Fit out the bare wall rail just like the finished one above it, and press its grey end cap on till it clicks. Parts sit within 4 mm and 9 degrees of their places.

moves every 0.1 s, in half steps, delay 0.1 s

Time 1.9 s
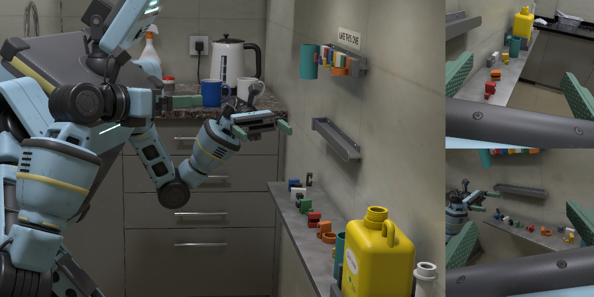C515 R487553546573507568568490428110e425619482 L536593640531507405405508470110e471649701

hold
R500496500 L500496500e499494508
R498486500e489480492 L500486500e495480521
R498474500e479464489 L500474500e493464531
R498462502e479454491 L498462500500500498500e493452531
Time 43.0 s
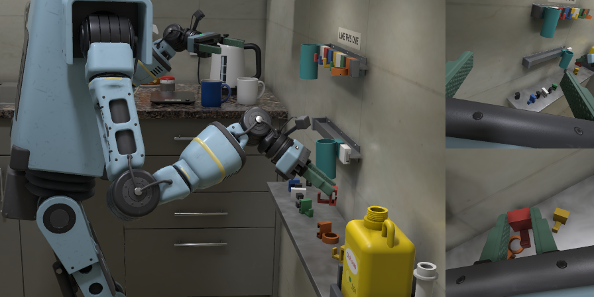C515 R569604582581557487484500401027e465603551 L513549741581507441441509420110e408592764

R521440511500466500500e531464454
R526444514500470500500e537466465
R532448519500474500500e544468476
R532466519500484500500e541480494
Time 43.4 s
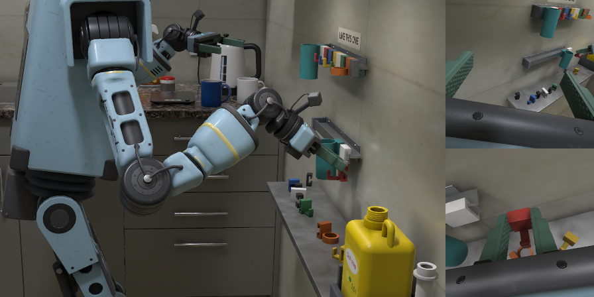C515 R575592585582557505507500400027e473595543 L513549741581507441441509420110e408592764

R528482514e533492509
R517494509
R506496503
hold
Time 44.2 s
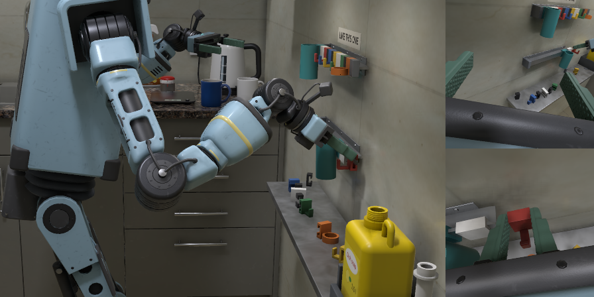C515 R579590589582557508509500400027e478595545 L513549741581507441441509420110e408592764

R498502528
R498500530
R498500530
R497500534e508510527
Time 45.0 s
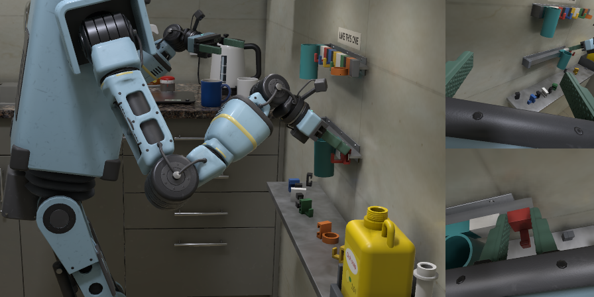C515 R577590602581558507509500400027e482598554 L514549741581507441441509420110e408592764

hold
hold
hold
R500500500500500500510
R500500500500500500507
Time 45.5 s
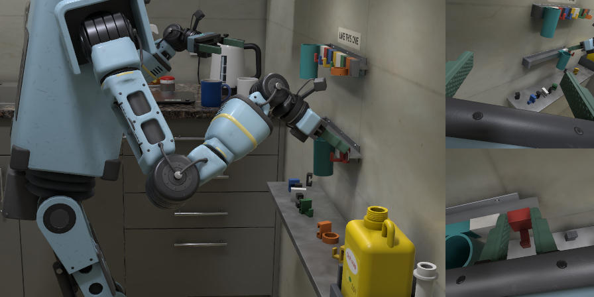C515 R577590603581558508509500400029e483598555 L513549741581507441441509420110e408592764

hold
hold
R494496499
R484486498
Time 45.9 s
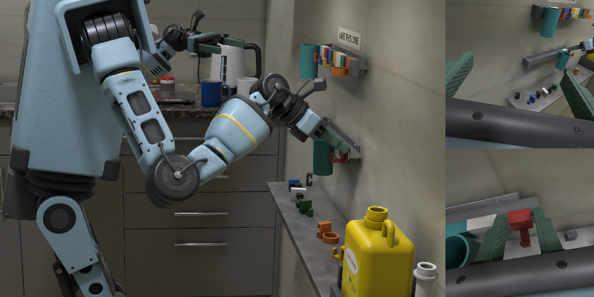C515 R577589603581558508510500400034e482598554 L514549741581507441441509420110e408592764

R463486507500502500493
R438496523500504500500
R423512541500506500500e466528523
R424524554500508500500e462534539
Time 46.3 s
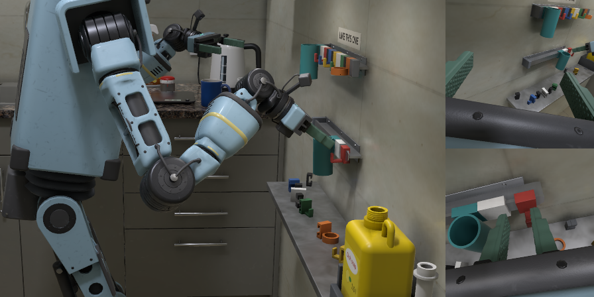C515 R565589607582557506507500400027e478601556 L513549741581507441441509420110e408592764

R436534565500508500497e468534550
R455542574500508500500e475530559
R466552580500508500500e478528566
R474552583500508500500e480522568
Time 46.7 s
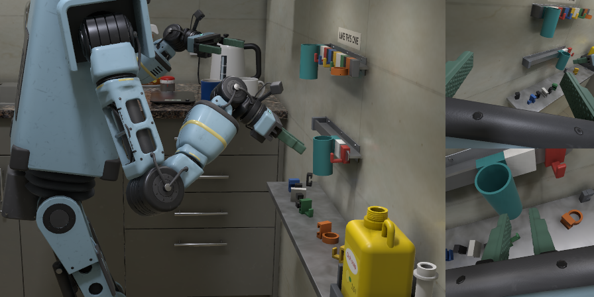C515 R554597622582557501501500400024e472607568 L513549741581507441441509420110e408592764

R476554583500506500500e480518568
R478550584500506500500
R476554583500506500500
R476552583500508500500
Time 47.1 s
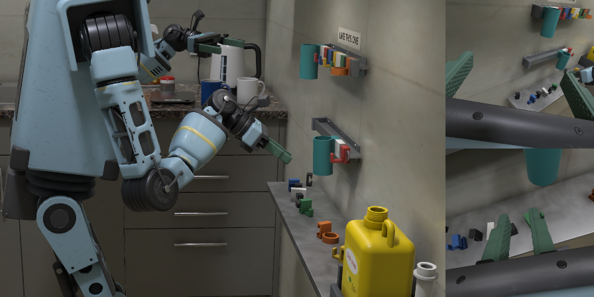C515 R549609641582557496496500400024e468611583 L513550741581507441441509420110e408592764

R484554583500508500500
R496554582500508500500
R515554577500506500500
R535552568500506500500
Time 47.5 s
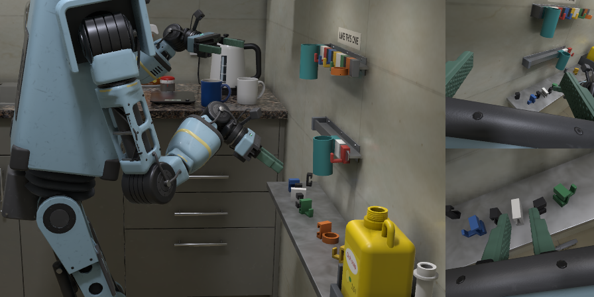C515 R548621658581557491489500401024e467610598 L513549741581507441441509420110e408592764

R543542555500506500500
R535528535
R521516519502502500500
hold
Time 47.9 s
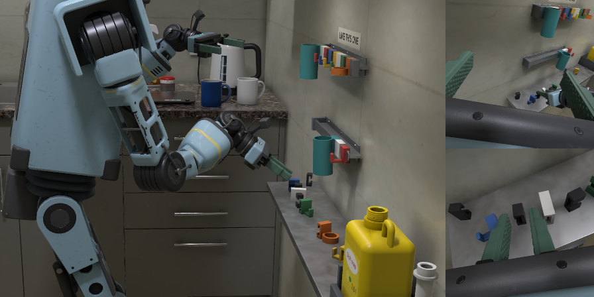C515 R555628667581557488486500401024e472607607 L514549742581507441441509420110e408592764

hold
hold
hold
R504510499
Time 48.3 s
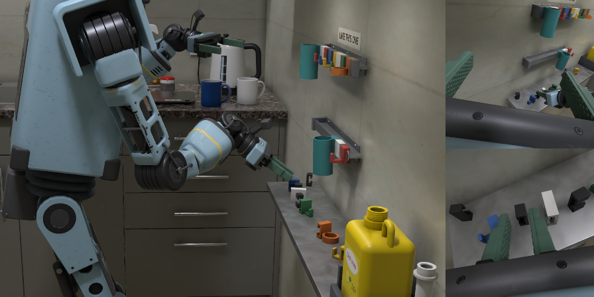C515 R555628667581557489486500401024e472607607 L513549741581507441441509420110e408592764

R510518497500502500500
R517524496
R521524497500502500500
R521520497
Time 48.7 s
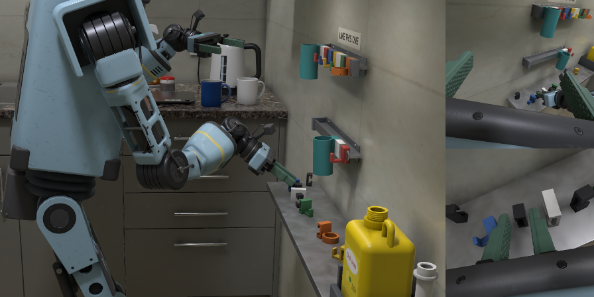C515 R558632666581557487485500401024e473607607 L513549741581507441441509420110e408592764

R516512498
R508506499
hold
hold
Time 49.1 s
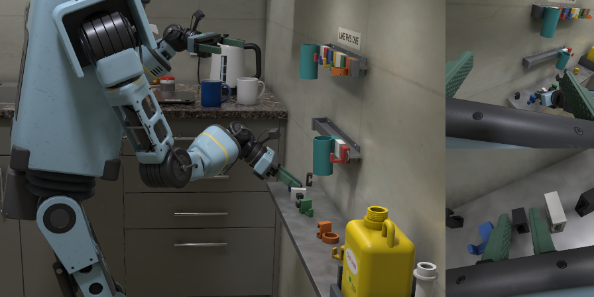C515 R561634666581557487484500401024e475606608 L513549741581507441441509420110e408592764

R500500500500500500476
hold
hold
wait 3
R498482500
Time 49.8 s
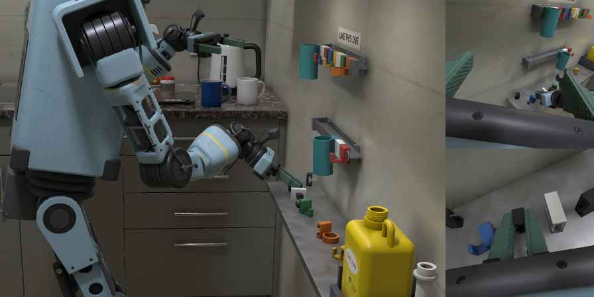C515 R561634666581557487484500401014e475606608 L513549741581507441441509420110e408592764

R492464497
R476444484500502500500
R460438466500506500500
R467456435500512500500
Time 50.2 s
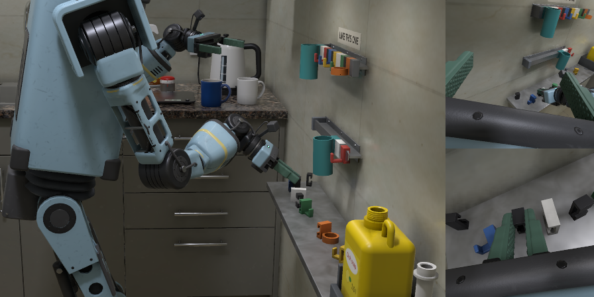C515 R557625664581558487484501401014e472608605 L514549742581507441441509420110e408592764

R484484403498518500500e473518452
R492498388498520500500
R495500384500520500500
R494498386500520500500
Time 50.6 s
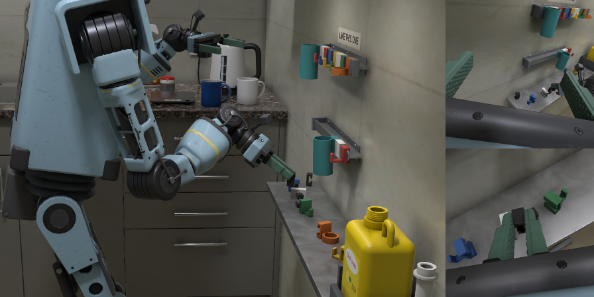C515 R553621643578558477472500404014e467611593 L514550741581507441441509420110e408592764

R492500386498520500500
R492500388498520500500
R494500388500522500500
R494500388500522500500
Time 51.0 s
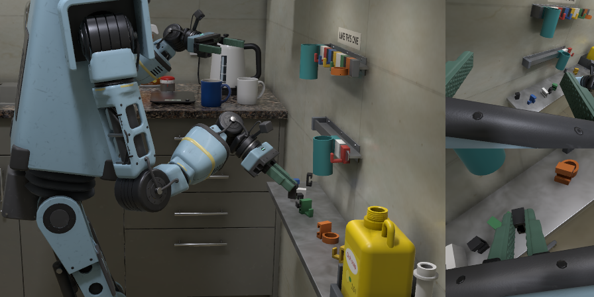C515 R552621619574558466458500409014e463612579 L513549741581507441441509420110e408592764

R492500388500520500500
R492500388500520500500
R494502388500520500500
R498506391498520500500e478492454
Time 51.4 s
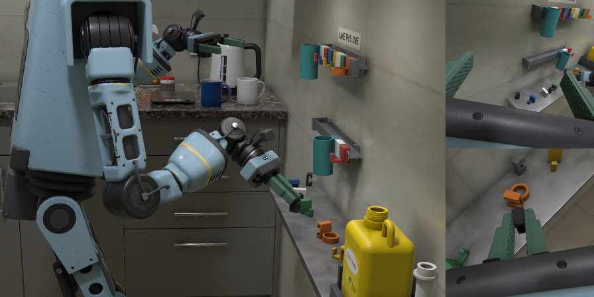C515 R551621594568558455445501417014e458610567 L513549741581507441441509420110e408592764

R506516402498518500500e481492463
R521542438500512500500
R534562477
R525554498
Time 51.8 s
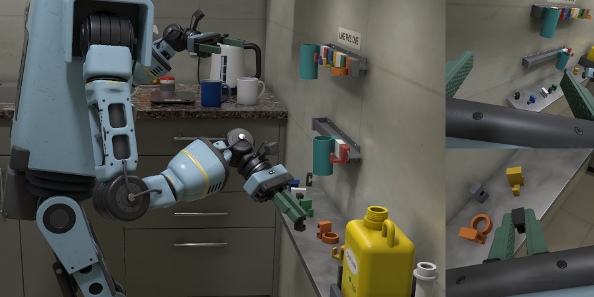C515 R553628577563558448436500423014e457609562 L513549741581507441441509420110e408592764

R508534501500500500510
R500516502500498500508
hold
R500500502500500500500
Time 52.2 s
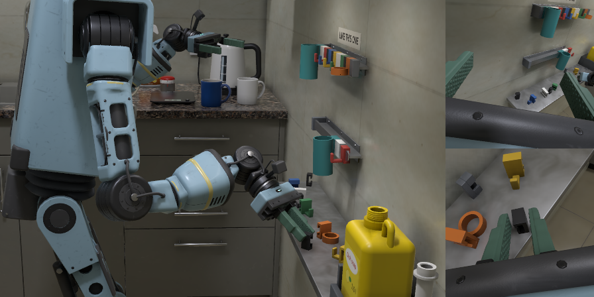C515 R556634577563557448436500423022e457609563 L513549741581507441441509420110e408592764

hold
hold
hold
hold
R491488507
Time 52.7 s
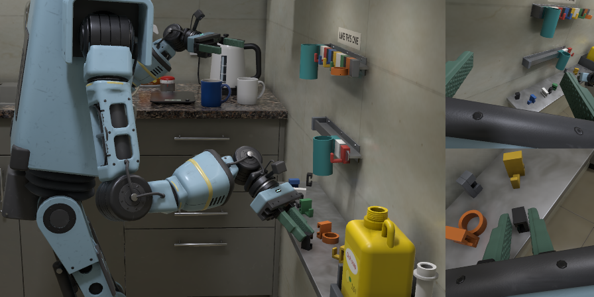C515 R556634577563557448436500423022e457609563 L513549741581507441441509420110e408592764

R484478514500498500500
R484472514500488500500
R489472508500478500500
R496482499500470500500
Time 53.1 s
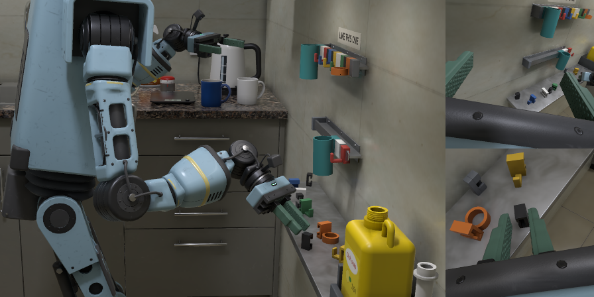C515 R553629580566557452441500419022e454608559 L513549742581507441441509420110e408592764

R503494494500464500503
R505500493500462500500
R505500495500462500500
R503500494500462500500
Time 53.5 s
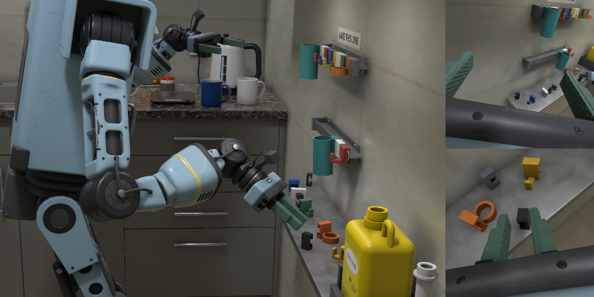C515 R553628579577557470464500407025e451602544 L513549741581507441441509420110e408592764

R503500492502462500500e490454432
R503500494502462502500
R503500494500462500500
R503498494500462500500
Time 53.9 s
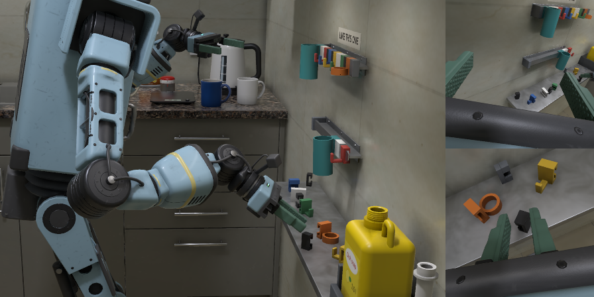C515 R554628578581558493492500400025e450590530 L513550741581507441441509420110e408592764

R501500492500462500503
R501498492500462500500
R499500494500462500500
R499500494500462500500
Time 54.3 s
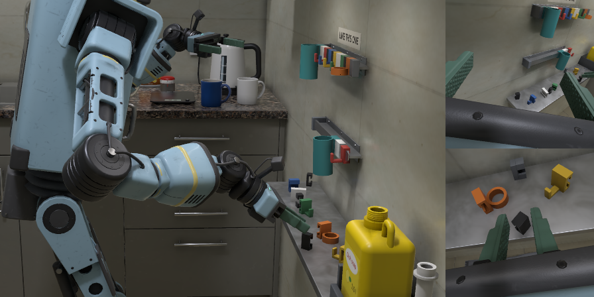C515 R554627576580557516520500402028e454575517 L513549741581507441441509420110e408592764

R499500494500462500500
R499498494502462502500
R497498493502462502500
R497500493500462500500
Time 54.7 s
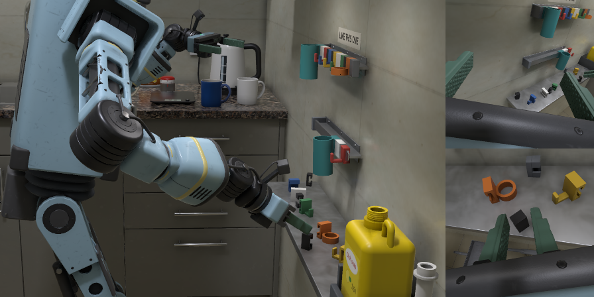C515 R553627575572558538547500412028e462558510 L513549741581507441441509420110e408592764

R497500493500462500500
R497500493500464500500
R497500493500466500500
R497500493500474500500
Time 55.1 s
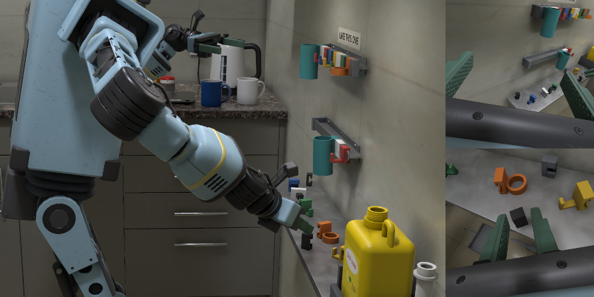C515 R553627574559557556569500428028e471546509 L513549741581507441441509420110e408592764

R497498493500482500500
hold
hold
hold
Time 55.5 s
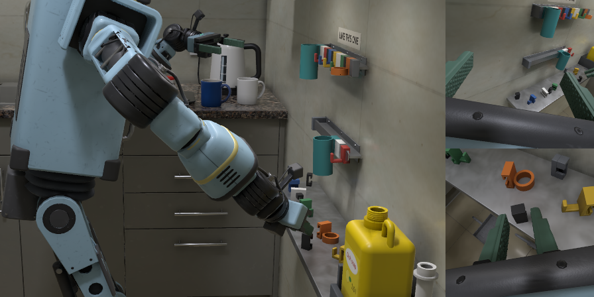C515 R552627573553557563577500436028e473544510 L513549741581507441441509420110e408592764

R503506505
R505514509
R510520514
R512524518
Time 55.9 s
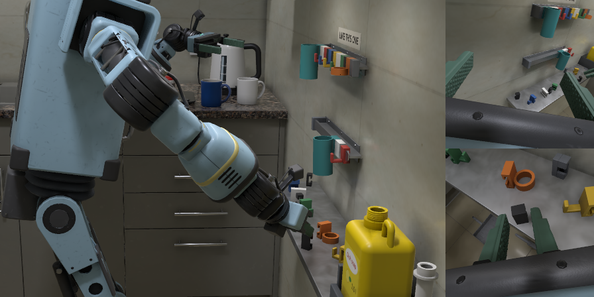C515 R553629574553557563576500436028e474548511 L513549741581507441441509420110e408592764

R512520518
R508514513
hold
hold
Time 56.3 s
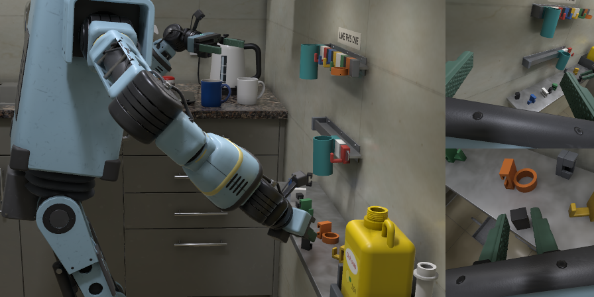C515 R555633577553557563577500436028e475552512 L513549741581507441441509420110e408592764

hold
R500500500500500500472
hold
hold
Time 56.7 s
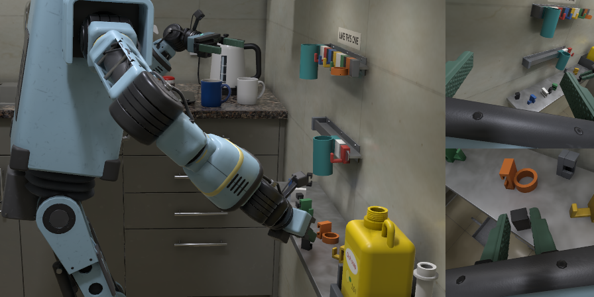C515 R555633577553557563577500436019e475552512 L513549741581507441441509420110e408592764

hold
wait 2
R502484500
R504468501500502500500
R514454504500514500500
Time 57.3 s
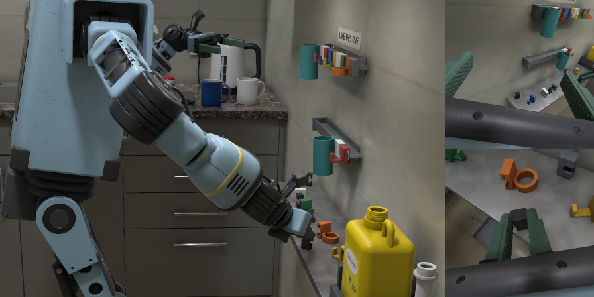C515 R555631577553557563576500435019e476549512 L513549741581507441441509420110e408592764

R523446509500528500500
R529440512500534500500
R530440514500536500500
R532440513500536498500
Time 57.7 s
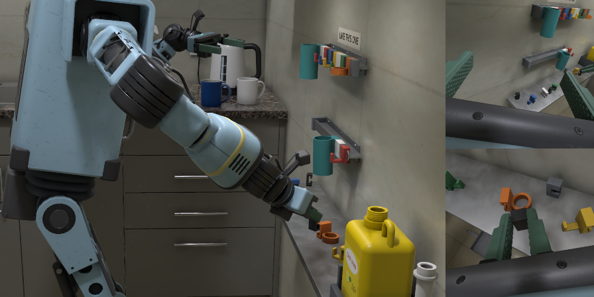C515 R560619579564558551562500421019e477543511 L513549741581507441441509420110e408592764

R531440513500536498500
R531440513500536500500
R531440513500536500500
R531440511500538500500
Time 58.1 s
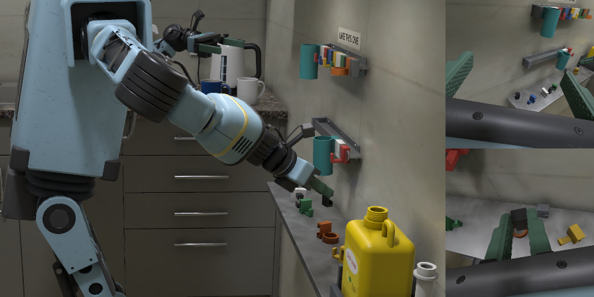C515 R567606582575557532539500408019e479544512 L513549741581507441441509420110e408592764

R529442510498536500500
R532444515498532500500
R538450518500528500500
R536466517500518500500
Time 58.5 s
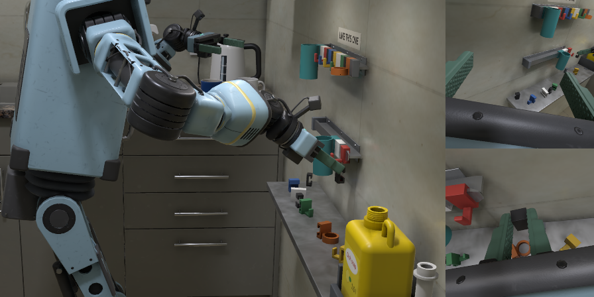C515 R573593585581558512515500401019e484556518 L513549741581507441441509420110e408592764

R530482514
R517492509
hold
hold
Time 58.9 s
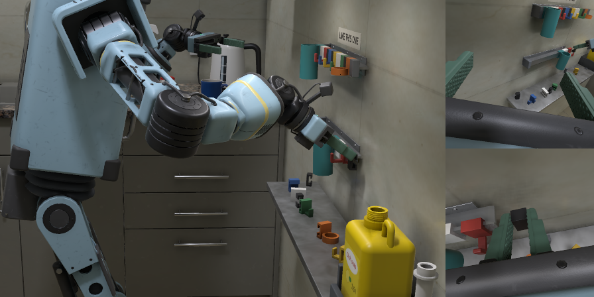C515 R579589588581558508509500400019e488560522 L514549741581507441441509420110e408592764

hold
R498500514
R498502526500500502500
R497502532
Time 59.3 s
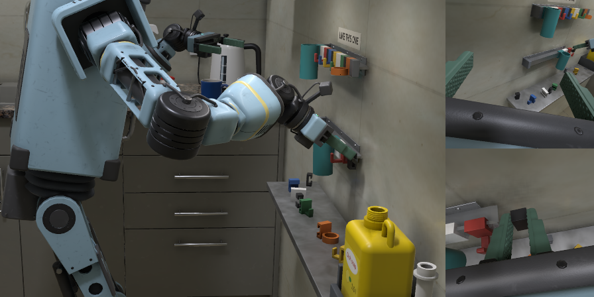C515 R578590590581558508509500400019e489562523 L513549741581507441441509420110e408592764

R497500532
R497500534
R497500536
R497500534
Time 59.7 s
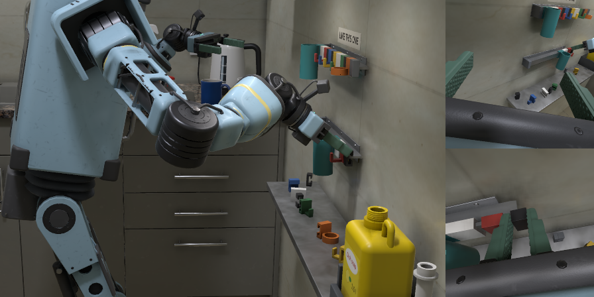C515 R578590598581558507509500400019e492567529 L513549741581507441441509420110e408592764

R498500530
R499500518
hold
R500500500
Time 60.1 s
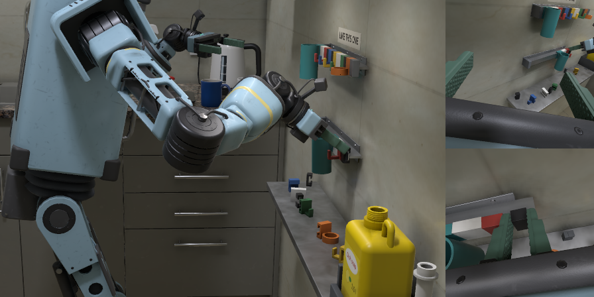C515 R577590602581558508509500400019e494570532 L513549741581507441441509420110e408592764

hold
R500500500500500500510
R500500500500500500507
hold
hold
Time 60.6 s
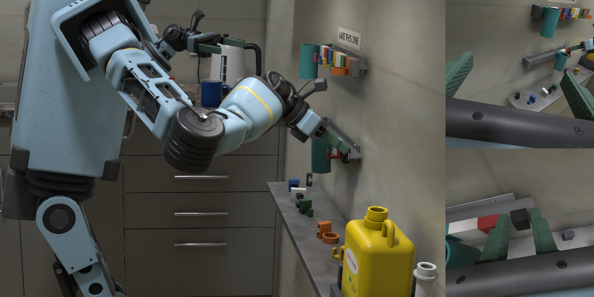C515 R577590602581558508509500400026e494570532 L513549741581507441441509420110e408592764

R498498500
R490490501
R477484503
R458498522e493514505
R443518546500498500497e493534521
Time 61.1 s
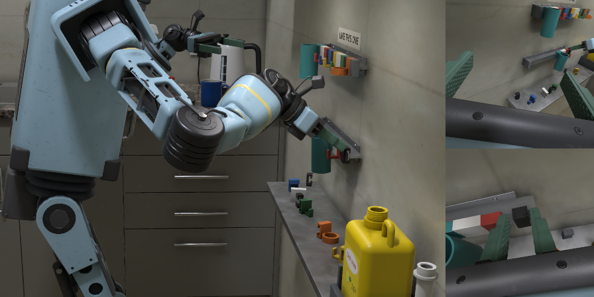C515 R574588602581558507509500400026e493570531 L513549741581507441441509420110e408592764

R440534566
R449542575500498500500
R460546581500498500500
R470546584500498500500
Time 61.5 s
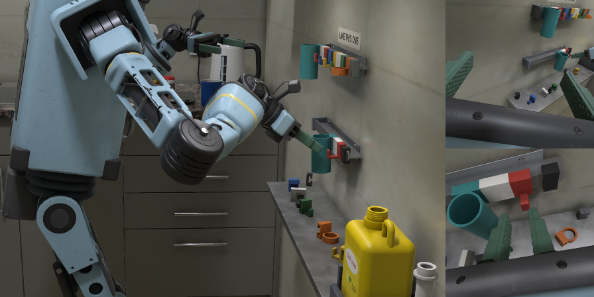C515 R562595617581558509511500401023e494582542 L513550741581507441441509420110e408592764

R475548587500498500500
R475550587500496500500
R475548587
R475548587
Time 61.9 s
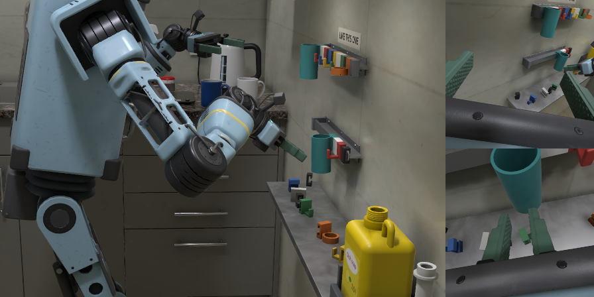C515 R556606635581558510513500401023e494592558 L514549741581507441441509420110e408592764

R475548587500498498500
R475548587
R477548586500496500500
R483548587
